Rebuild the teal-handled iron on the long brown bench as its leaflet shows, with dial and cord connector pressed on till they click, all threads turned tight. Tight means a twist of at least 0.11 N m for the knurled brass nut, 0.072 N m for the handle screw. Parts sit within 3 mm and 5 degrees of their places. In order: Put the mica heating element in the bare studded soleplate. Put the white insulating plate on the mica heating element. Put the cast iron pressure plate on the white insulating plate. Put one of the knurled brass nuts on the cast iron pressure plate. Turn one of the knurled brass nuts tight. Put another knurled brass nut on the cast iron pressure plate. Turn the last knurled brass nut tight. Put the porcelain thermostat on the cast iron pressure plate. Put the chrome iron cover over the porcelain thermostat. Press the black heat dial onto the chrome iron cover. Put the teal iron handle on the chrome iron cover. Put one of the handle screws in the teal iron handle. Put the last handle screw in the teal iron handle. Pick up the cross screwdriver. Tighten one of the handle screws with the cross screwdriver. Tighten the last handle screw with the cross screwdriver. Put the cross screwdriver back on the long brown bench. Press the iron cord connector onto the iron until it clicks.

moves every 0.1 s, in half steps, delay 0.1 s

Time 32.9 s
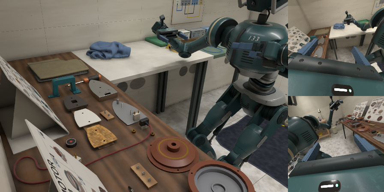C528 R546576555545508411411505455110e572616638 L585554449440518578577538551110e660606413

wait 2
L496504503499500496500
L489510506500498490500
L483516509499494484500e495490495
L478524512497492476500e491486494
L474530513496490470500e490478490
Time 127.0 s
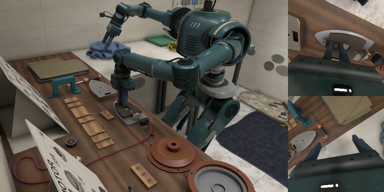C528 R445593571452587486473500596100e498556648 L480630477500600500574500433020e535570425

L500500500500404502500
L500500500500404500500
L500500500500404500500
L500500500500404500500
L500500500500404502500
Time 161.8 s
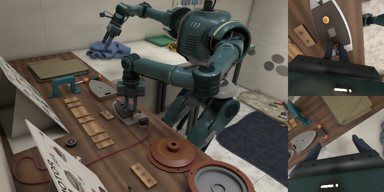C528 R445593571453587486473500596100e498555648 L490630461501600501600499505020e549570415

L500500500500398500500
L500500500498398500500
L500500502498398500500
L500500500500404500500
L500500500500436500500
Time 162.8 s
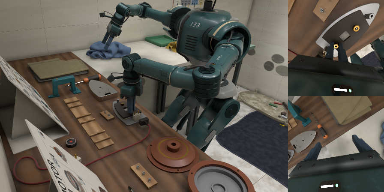C528 R445593571453587486473500596100e498556649 L491630462500600501546499589014e550571415

L500500498500604500495
L500500500502604500500
L500500500502602500500
L500500500500596500500
L500500500500564500500
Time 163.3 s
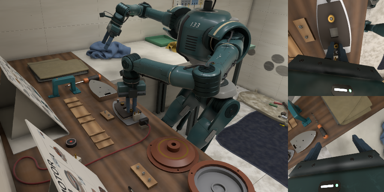C528 R445593571453587486473500596100e498556648 L490630462500600501599500513014e549570415

L500500500500522500510
L500500500500466500506
L500500500500420500500e500498500
L500500500500400500500
L500500500500398500500
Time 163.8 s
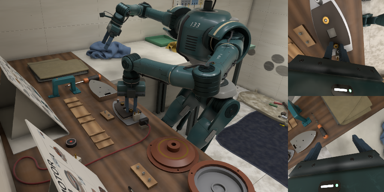C528 R445593571452587486473500596100e498555648 L490630462500600501599500514020e549570415

L500500500500398498500
L500500500498398498500
L500500500498398500500
L500500500498404500500
L502500500500436500500
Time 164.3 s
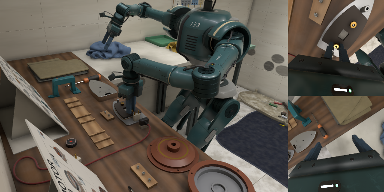C528 R445593571453587486473500596100e498555648 L490630461501600501554499584020e549572415

L500500500500478500490
L500500500500534500500
L500500500500580500500
L500500498502600500500e500488498
L500500498502602500500
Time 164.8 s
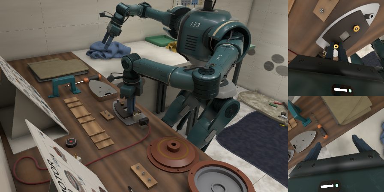C528 R445593571453587486473500596100e498555649 L490630462501600501546499589014e549572415

L500500500500602500495
L500500500500604500500
L500500500502604500500
L500500500502594500500
L500500500500564500500
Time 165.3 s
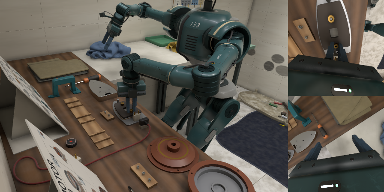C528 R445593571453587486473500596100e498555648 L490630462501600501599499513014e549570415

L500500500500522500510
L500500500500466500506
L500500500500420500500
L500500500500402500500e500500500
L500500500498398500500
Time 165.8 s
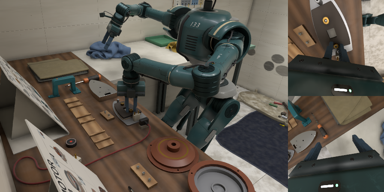C528 R445593571453587486473500596100e498555648 L490630462501600501599499514020e549570415

L500500500498398500500
L502500500500398500500
L502500500500398500500
L500500500498404500500
L500500500498436500500
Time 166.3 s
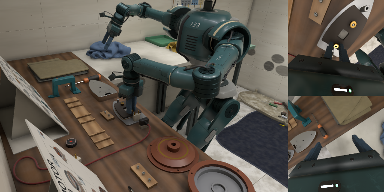C528 R445593571453587486473500596100e498555648 L491630461501600501554499584020e550572415

L500500500500480500490
L500500500502534500500
L500500498500578500500
L500500498500598500500e500488498
L500500500500604500495
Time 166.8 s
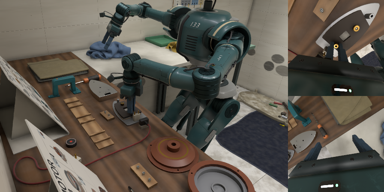C528 R445593571452587486473500596100e498555649 L491630462500600501546499589014e550572415

L500500500502602500500
L500500500502602500500
L500500500502602500500
L500500500500596500500
L500500500500564500500
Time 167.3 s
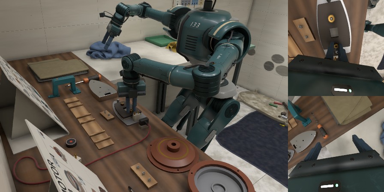C528 R445593571453587486473500596100e498555648 L490630461501600501599499514014e549570415

L500500500500528500500
hold
L500500500500502500500
hold
hold
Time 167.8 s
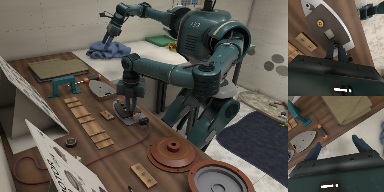C528 R445593571453587486473500596100e498555648 L490630461500600501599500483014e549570415

L502500502500458500510
L502500502500416498506e500500500
L500500502500400498500
L500500500500398500500
L500500500500398500500
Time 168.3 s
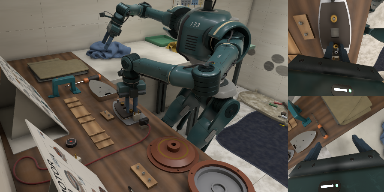C528 R445593571452587486473500596100e498555648 L491630462501600501591499541020e549570415

L500500500498398500500
L500500500498398500500
L500500500500404500500e500500500
L500500500500436498500
L500500500500480498490
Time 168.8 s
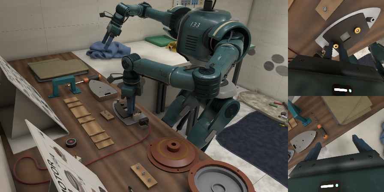C528 R445593571453587486473500596100e498555649 L491630462501600501529498596020e550572415

L500500500500536500500
L500500500500580502500
L500500500502600502500
L500500500502602500500
L500500502502602500495
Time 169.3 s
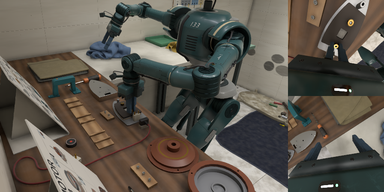C528 R445593571453587486473500596100e498555648 L491630462501600501570498572014e549571415

L500500502502602500500
L500500502502602500500
L500500502502596500500
L502500502502564500500
L502500502502520500510
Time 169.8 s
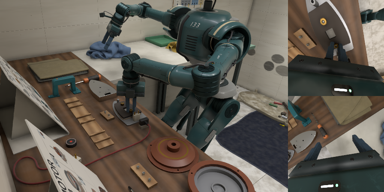C528 R445593571453587486473500596100e498555648 L490630461501600501599499489014e549570415

L502500502500466500506e498494500
L500500500500420500500
L500498500500400500500
L500500500500396498500
L500500500498398498500
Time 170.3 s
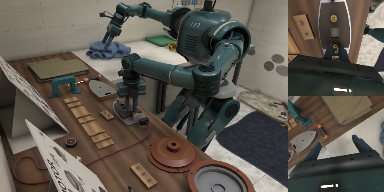C528 R445593571453587486473500596100e498556648 L491630462501600502591499541020e549570415

L500500500498398500500
L500500500498398500500
L500500500498404500500
L500500500500436500500
L500500500500478500490
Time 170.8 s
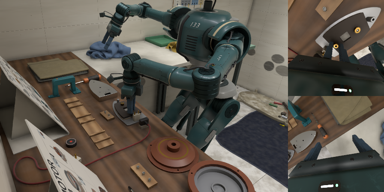C528 R445593571452587486473500596100e498556648 L491630462501600501530499595020e550572415

L500500500500534500500
L500500500502580500500
L500500500502600500500e500488498
L500500500502602500495
L500500502500602500500
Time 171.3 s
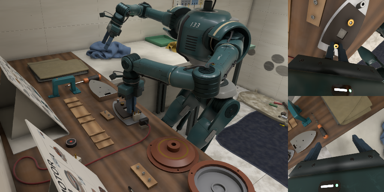C528 R445593571452587486473500596100e498556648 L491630462501600501570498571014e549571415

L500500502502602502500
L500500502502602500500
L500500502502596500500
L502500502502564500500
L502500502502522500510
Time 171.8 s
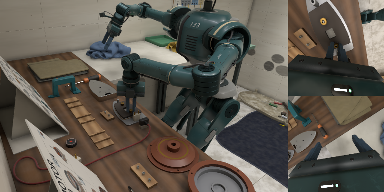C528 R445593571453587486473500596100e498556648 L490630461501600501599499489014e549570415

L502500502500466500506
L502500502500420498500
L500500500500400498500e500500500
L500500500498398500500
L500500500498398500500
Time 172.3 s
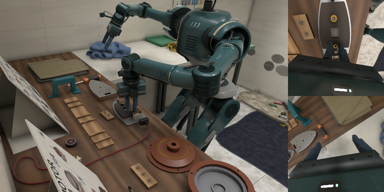C528 R445593571453587486473500596100e498556648 L491630462501600502595498533020e549570415

L500500500498398500500
L500500498498398498500
L500500500500404498500
L500500500500436500500
L500500500500478500490
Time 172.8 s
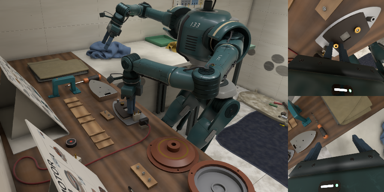C528 R445593571453587486473500596100e498556648 L491630462501600501524498597020e549572415

L500500500500534500500
L500500500500580502500
L500500500502600502500e496488501
L500500502502602500500
L500500502502602500496
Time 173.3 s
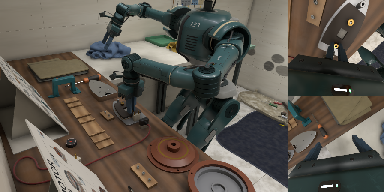C528 R445593571453587486473500596100e498556648 L491630461501600501570498572013e550571415

L500500502502602500504
L500500502502602500500
L500500502502596500500
L500500502502564500500
L502500502502522500510
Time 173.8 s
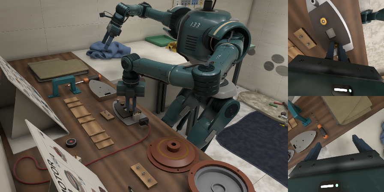C528 R445593571453587486473500596100e498555648 L490630461501600501599499490013e549570415

L502500502500466500507
L502500502500420500500
L500500500500402500500e500500500
L500500500500398498500
L500500500498398498500
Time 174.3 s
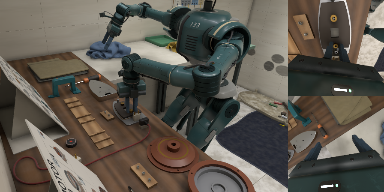C528 R445593571453587486473500596100e498556649 L491630462501600501591499541020e549570415

L500500500498396500500
L500500500498396500500
L500500500500404500500
L500500500500436500500
L500500500500480500490
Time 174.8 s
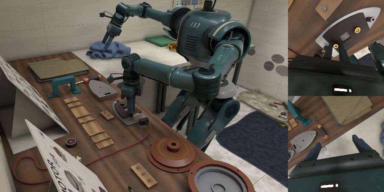C528 R445593571452587486473500596100e498556648 L491630462501600501530498596020e550572415

L500500500500534500500
L500500500500578500500
L500500500500600500496
L500500500502602500500e496488501
L500500502502602500496
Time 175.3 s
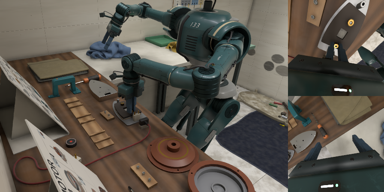C528 R445593571453587486473500596100e498556648 L491630461501600501569499572013e549572415

L500500502502604502505
L500500502502604502500
L500500502502596500500
L500500502502564500500
L502500502502528500500
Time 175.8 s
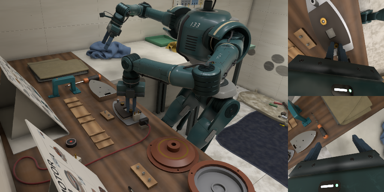C528 R445593571453587486473500596100e498555648 L490630461501600501600499495013e549570415

L502500502500508500500
hold
hold
L503500504500456498510
L503500504500414498507
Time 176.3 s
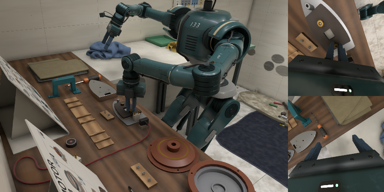C528 R445593571453587486473500596100e498555649 L490630461500600501599500486013e549570415

L502500502500398498500
L500500500498398498500e500502500
L500500500498398498500
L500500500498398500500
L500500500498396500500
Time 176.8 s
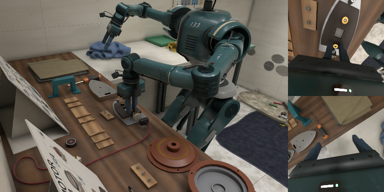C528 R445593571453587486473500596100e498555649 L491630462502600501569498572020e549571415

L500500500498404500500
L500500500500438500500
L500500500500480500490
L500500500500534500500e500490498
L500500500500580500500
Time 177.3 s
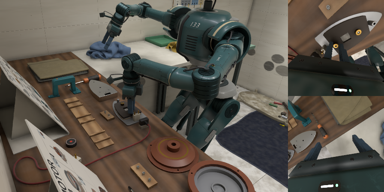C528 R445593571453587486473500596100e498555648 L491630462501600501520498598020e550572415

L500500502502600500500
L500500502502602500495
L501500504502602500500
L501500504504604499500
L501500504504604499500
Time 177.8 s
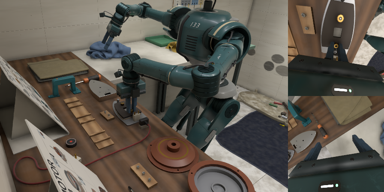C528 R445593571453587486473500596100e498556648 L491630461501600500587499550013e549570415

L503500504502598500500
L503500504502564500500
L503500504502522500510
L502500502500466500507
L502500502500422498500e500498500
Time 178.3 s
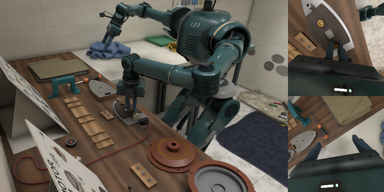C528 R445593571453587486473500596100e498556648 L491630462501600501599499486015e549570415

L500500500500402498500
L498500500498398500500
L500500500498396500500
L500500500498398500500
L500500498498398500500
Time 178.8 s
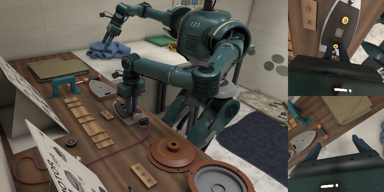C528 R445593571453587486473500596100e498555649 L491630462501600501569498573020e549571415

L500500500498406498500
L500500500500436498500
L500500500500478500490
L500500500500534502500
L500500500502580502500e500488498
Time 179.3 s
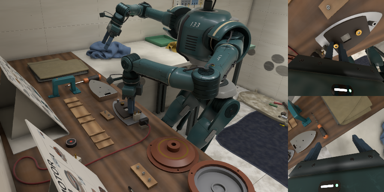C528 R445593571453587486473500596100e498555649 L491630462501600501523499597014e549572415

L500500500502600500495
L500500500502602500500
L500500502502602500500
L500500502502604500500
L500500502502602500500
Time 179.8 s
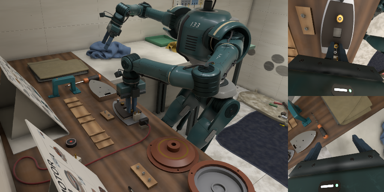C528 R445593571453587486473500596100e498555649 L491630462501600501591498541013e549570415

L502500502502596500500
L502500502502564500500
L502500502502522500510
L502500502500466500507
L500500500498420500500
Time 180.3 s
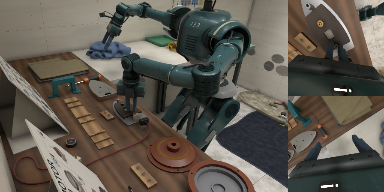C528 R445593571453587486473500596100e498555649 L491630462501600501599499489020e549570415

L500500500498400498500e498496500
L500500500500396498500
L500498500498398500500
L500500500498398500500
L500500500498398500500
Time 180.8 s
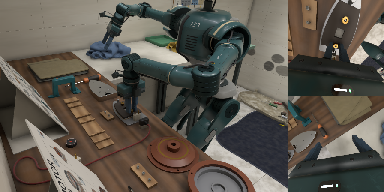C528 R445593571453587486473500596100e498555648 L491630462501600501569498572020e549570415

L500500498498404500500
L500500500500438500500
L500500500500478500490
L500500500500534500500
L500500500500580500500
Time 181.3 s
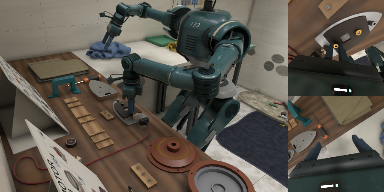C528 R445593571453587486473500596100e498555648 L491630462501600501523499597014e549572415

L500500500502600500495
L500500502502602500500
L500500502502602500500
L500500502502602500500
L500500502504602499500
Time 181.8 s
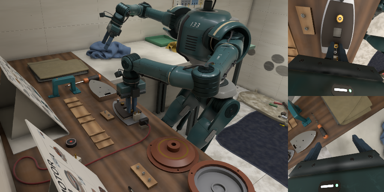C528 R445593571453587486473500596100e498555648 L491630462501600500587499549013e549571415

L500500502504596499500e502492498
L502500502502564500500
L502500502500522500510
L502500502500466500507
L500500500500420500500
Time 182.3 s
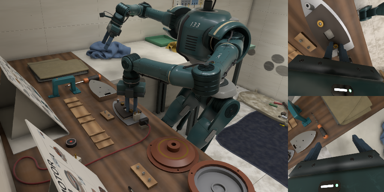C528 R445593571452587486473500596100e498555649 L491630462501600501599499489023e549569415

L500500500498400498500
L500500498498398498500
L500500500498398500500e500500500
L500500500498398500500
L500500500498398500500
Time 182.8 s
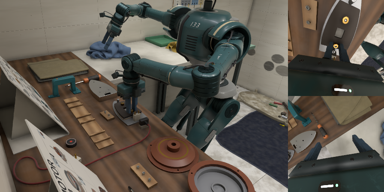C528 R445593571453587486473500596100e498555649 L491630462501600501569498572020e549571415

L500500500498404500500
L500500500500436500500
L500500500500480500490
L500500500500534500500
L500500500502580500500
